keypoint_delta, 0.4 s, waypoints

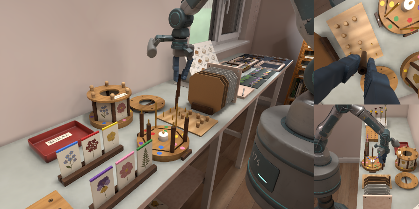R 96 288 883, 0 100 1, -99 0 -15, 15. Base. Camera 496, 1 43 90, 100 -2 0

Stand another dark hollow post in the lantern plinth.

R408450387486500496514500500 B500500500
